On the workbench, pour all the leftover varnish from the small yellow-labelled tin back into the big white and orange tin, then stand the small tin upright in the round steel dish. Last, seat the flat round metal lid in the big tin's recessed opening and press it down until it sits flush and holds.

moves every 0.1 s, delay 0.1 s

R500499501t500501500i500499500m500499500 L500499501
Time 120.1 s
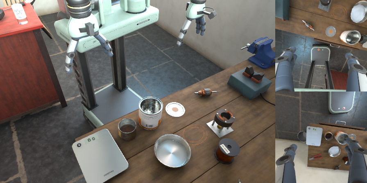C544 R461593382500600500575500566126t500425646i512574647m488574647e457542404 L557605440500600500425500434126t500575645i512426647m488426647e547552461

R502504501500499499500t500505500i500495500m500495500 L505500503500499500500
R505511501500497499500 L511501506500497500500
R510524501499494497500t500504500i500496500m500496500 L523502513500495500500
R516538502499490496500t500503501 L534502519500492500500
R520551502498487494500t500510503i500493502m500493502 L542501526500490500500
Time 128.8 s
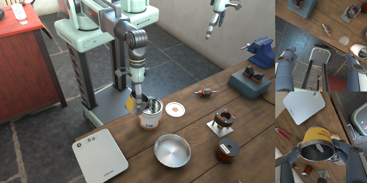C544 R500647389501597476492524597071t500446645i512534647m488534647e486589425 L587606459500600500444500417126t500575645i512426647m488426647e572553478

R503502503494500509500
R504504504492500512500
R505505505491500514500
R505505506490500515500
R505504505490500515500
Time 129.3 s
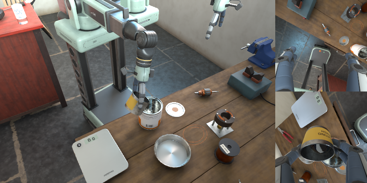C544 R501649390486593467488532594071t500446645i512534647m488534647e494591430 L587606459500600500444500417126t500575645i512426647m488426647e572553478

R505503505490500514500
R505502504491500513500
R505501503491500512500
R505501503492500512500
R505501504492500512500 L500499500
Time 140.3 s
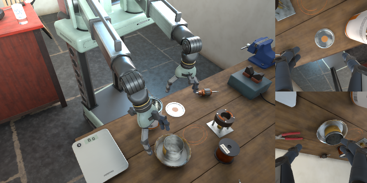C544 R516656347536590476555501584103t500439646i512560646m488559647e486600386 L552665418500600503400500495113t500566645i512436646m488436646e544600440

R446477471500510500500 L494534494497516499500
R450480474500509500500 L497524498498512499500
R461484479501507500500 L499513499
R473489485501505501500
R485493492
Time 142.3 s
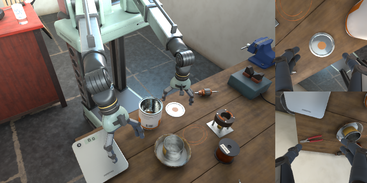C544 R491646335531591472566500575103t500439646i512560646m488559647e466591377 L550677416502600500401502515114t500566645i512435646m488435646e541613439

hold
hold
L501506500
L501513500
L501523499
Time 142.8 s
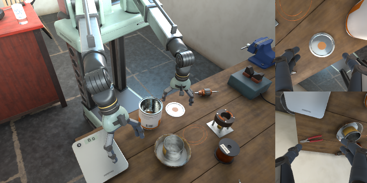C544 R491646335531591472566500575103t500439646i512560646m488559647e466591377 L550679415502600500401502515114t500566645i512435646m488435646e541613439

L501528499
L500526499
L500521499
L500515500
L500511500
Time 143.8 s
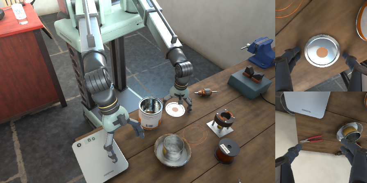C544 R491646335532591472566500575103t500439646i512560646m488559647e466591377 L550691415501600500401501515114t500567645i512435646m488435646e542624438

L500499501
L500498501i500513500m500513500
Lt500491500i500513500m500513500
Lt500503501i500501500m500513500
Lt500499502i500504501m500504501
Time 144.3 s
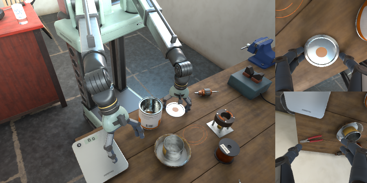C544 R491646335531591472566500575103t500439646i512560646m488559647e466591377 L550690415501600500401501515091t500557645i512448646m488449646e541624438

L500499501
Lt500492500i500508500m500503500
Lm500504500
L501499500t500493500i500507500m500505500
Lt500493501i500507500m500506500
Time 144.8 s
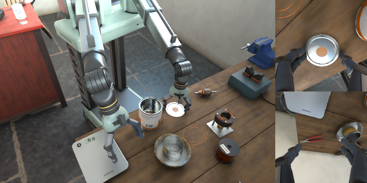C544 R491646335532591472566500575103t500439646i512560646m488559647e466591377 L550690415502600500401502515087t500557646i512452647m488453647e541623438

Lt500492501m500506500
L500499501t500492501i500507500m500506500
L500499501t500493500m500505500
Lt500492500i500506500
Lt500491500m500506500
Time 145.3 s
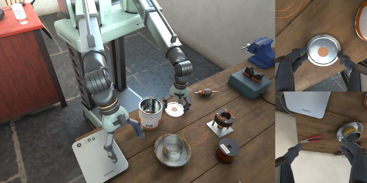C544 R491646335531591472566500575103t500439646i512560646m488559647e466591377 L550690415502600500401502515079t500552646i512456647m488457647e541623438

Lt500490500i500507499m500507499
Lt500490500i500508499
Lt500489500i500509499m500508499
L500498500t500488500i500510500m500509499
L500492500t500487500m500510500
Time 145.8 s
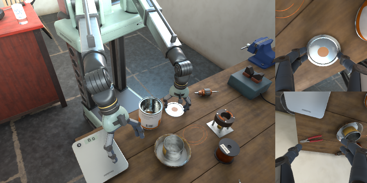C544 R491646335531591472566500575103t500439646i512560646m488559647e466591377 L550690415502600500401502515079t500552646i512455647m488456647e541623438

L500483500t500486499i500511499m500511499
L499469500t500485500i500512499
L498456499t500484500i500513499m500512499
L495446498t500483500m500513499
L491440495t500482500i500514499m500514499
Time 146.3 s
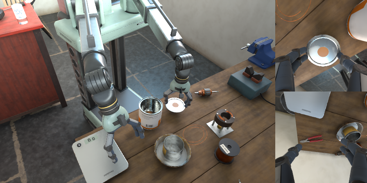C544 R491646335531591472566500575103t500439646i512560646m488559647e466591377 L550681415502600500401502515079t500552646i512455647m488456647e541615438

L485440491t500481499i500515498
L478444487t500480499i500516498m500515498
L470456482t500479499m500516498
L465470478t500478499i500517498m500517498
L469485480t500477498i500518498
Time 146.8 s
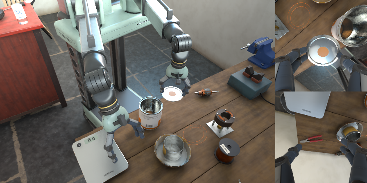C544 R491646335531591472566500575103t500439646i512560646m488559647e466591377 L540656409502600500401502515079t500552646i512455647m488456647e534595435

L476495485t500476498i500519498m500518498
L486500492t500475498m500519498
Lt500474498i500520498
Lt500473497i500521497m500520497
hold
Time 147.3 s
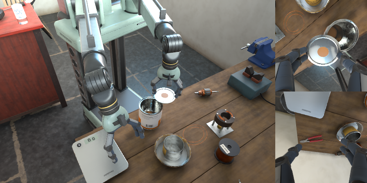C544 R491646335532591472566500575103t500439646i512560646m488559647e466591377 L532654405502600500401502515079t500552646i512455647m488456647e526592429

Lt500472497i500522497m500521497
L500499500
L495499497
L488500494
L479501489
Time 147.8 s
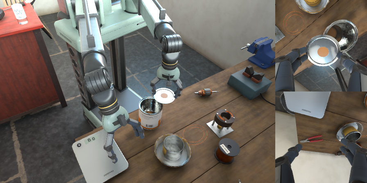C544 R491646335531591472566500575103t500439646i512560646m488559647e466591377 L531654404502600500401502515079t500552646i512455647m488456647e526592429

L472502485
L469506483
L469509484
L478512489
L487513494
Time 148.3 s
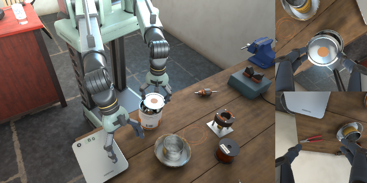C544 R491646335531591472566500575103t500439646i512560646m488559647e466591377 L520656398502600500401502515079t500552646i512455647m488456647e516594423

L496513498499500501500
L499512500
L500512500
L500514501
L500517501
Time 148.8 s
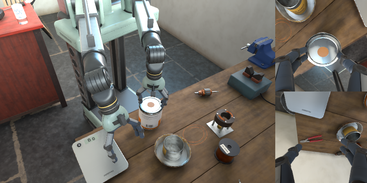C544 R491646335532591472566500575103t500439646i512560646m488559647e466591377 L517660397501600499401502515079t500552646i512455647m488456647e513598422

L500520501
L500520500
L500518500
L501514500
L501508500
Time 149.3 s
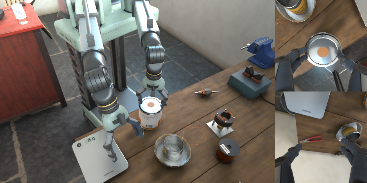C544 R491646336532591472566500575103t500439646i512560646m488559647e466591377 L517661397502600498401502515079t500552645i512455646m488456646e513599422

L501502500
R501500499 L501498500
L500497501t500473498i500521498m500521498
L500496501
hold
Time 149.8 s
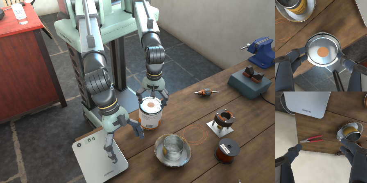C544 R491647335531591472566500575103t500439646i512560646m488559647e466591377 L517661397502600499401502515079t500551645i512455647m488456646e513598422

hold
hold
Lt500472498i500522497m500522497
L501498501
Lt500473498
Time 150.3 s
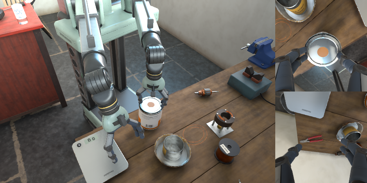C544 R491647335532591472566500575103t500439646i512560646m488559647e466591377 L517660397501600499401501515079t500551645i512455647m488456647e513598422

Lt500480500i500515499m500514499
Lt500494500i500501500m500501500
Lt500503500i500492500m500491500
Lt500505500i500491500m500489500
Lt500507500i500491500
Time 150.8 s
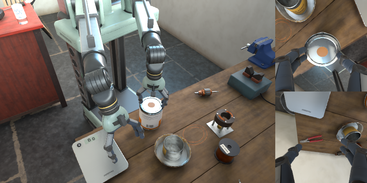C544 R491647335532591472566500575103t500439646i512560646m488559647e466591377 L517660397501600499401501515082t500551646i512451647m488452647e513598422

Lt500504500i500496500m500495500
Lt500501500m500499500
L500498501
L500493501
L500486501
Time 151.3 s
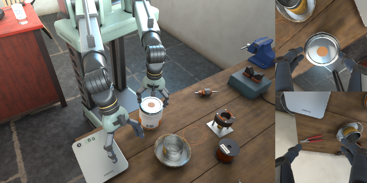C544 R491647335532591472566500575103t500439646i512560646m488559647e466591377 L517660397501600499401501515093t500556646i512445647m488445647e513598422

L500475502
L500464504
L499454511
L498450517
L497453523
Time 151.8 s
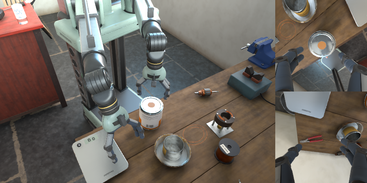C544 R491647335532591472566500575103t500439646i512560646m488559647e466591377 L516646399501600499401501515093t500556646i512445647m488445647e513588424

L497459525
L497469521
L498479516
L499488509
hold
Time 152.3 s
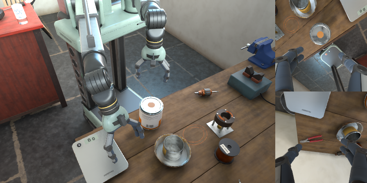C544 R491647335532591472566500575103t500439646i512560646m488559647e466591377 L515632407501600499401501515093t500556646i512445647m488445647e512575432

hold
hold
hold
hold
hold
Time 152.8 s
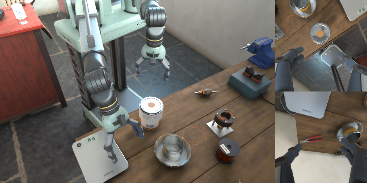C544 R491647335532591472566500575103t500439646i512560646m488559647e466591377 L515631408501600499401501515093t500556646i512445647m488445647e512574433

hold
hold
hold
hold
hold
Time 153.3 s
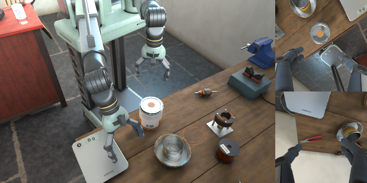C544 R491647335532591472566500575103t500439646i512560646m488559647e466591377 L515631408501600499401501515093t500556646i512445647m488445647e512574433

hold
hold
hold
hold
hold
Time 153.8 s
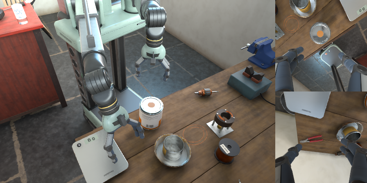C544 R491647335532591472566500575103t500439646i512560646m488559647e466591377 L515631408501600499401501515093t500556646i512445647m488445647e512574433

done
